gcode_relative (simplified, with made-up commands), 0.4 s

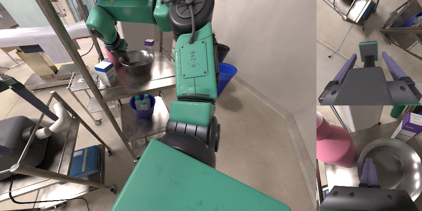R 496 -495 48, 21 -59 -78, -94 -34 0, 0. L 390 -41 99, 0 0 -100, 0 -100 0, 80. Camera 90 -72 311, 30 -59 -75, -89 -46 0

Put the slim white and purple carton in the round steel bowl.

T1 G91 G1 X-5.3 Y-11.4 Z45.1 A-5.5 B-2.1 C-2.0 S0.0
T2 G91 G1 X-0.7 Y-0.1 Z0.2
